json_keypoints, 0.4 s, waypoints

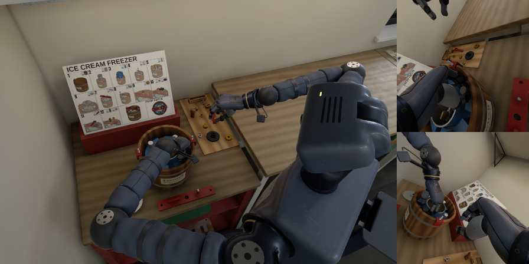R 451 -200 303, 35 24 -90, 74 52 43, 6, tips 15 32 125, 15 62 126, 6 44 74, -10 40 66, -22 39 59. L 482 -46 164, 1 -1 -100, -27 96 -1, 15, tips 15 -32 124, 23 -62 125, 7 -62 125, -10 -43 56, -22 -42 51. Base. Camera 105 395 1063, 36 -51 -78, -77 -64 6
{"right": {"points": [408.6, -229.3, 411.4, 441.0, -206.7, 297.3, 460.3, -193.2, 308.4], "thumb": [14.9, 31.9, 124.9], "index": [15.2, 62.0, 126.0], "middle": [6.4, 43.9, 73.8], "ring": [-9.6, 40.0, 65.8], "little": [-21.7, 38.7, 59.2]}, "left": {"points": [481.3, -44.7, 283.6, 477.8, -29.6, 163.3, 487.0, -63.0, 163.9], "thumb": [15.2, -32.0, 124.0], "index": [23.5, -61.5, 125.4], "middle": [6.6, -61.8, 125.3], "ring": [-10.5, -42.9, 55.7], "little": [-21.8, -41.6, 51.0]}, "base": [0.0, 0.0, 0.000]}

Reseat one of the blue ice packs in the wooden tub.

{"right": {"points": [407.8, -229.5, 411.7, 440.2, -207.0, 297.6, 459.6, -193.4, 308.9], "thumb": [14.7, 31.7, 125.0], "index": [15.0, 61.9, 126.0], "middle": [6.3, 43.9, 74.0], "ring": [-9.7, 39.9, 65.8], "little": [-21.4, 38.9, 58.9]}, "left": {"points": [481.3, -44.8, 288.3, 481.2, -36.2, 168.2, 486.3, -55.5, 168.5], "thumb": [16.3, -45.0, 119.9], "index": [22.1, -54.0, 123.1], "middle": [6.3, -55.2, 122.8], "ring": [-10.7, -43.3, 55.4], "little": [-21.4, -41.6, 51.1]}}
